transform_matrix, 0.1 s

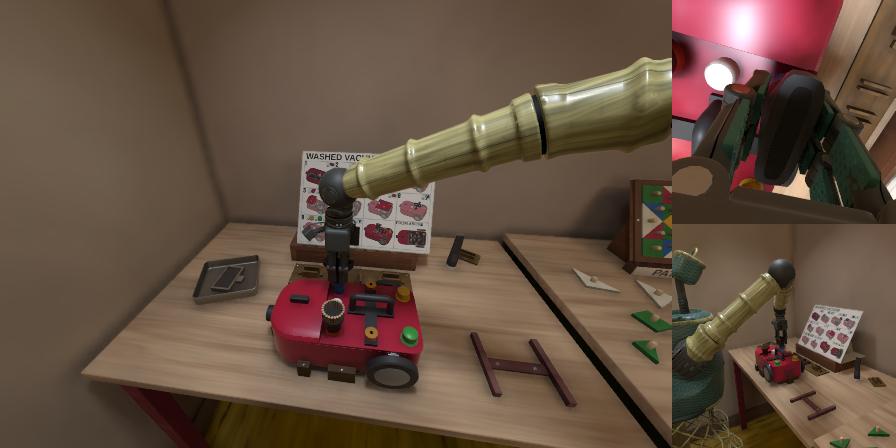R 583 177 196, 1 0 -100, 98 20 1, 34. Base. Camera 135 29 625, 81 28 -52, 33 -94 0
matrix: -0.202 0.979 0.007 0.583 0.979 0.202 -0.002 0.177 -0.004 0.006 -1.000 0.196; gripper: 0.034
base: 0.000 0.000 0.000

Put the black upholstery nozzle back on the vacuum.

matrix: -0.206 0.978 0.005 0.583 0.978 0.206 0.002 0.177 0.001 0.005 -1.000 0.194; gripper: 0.025
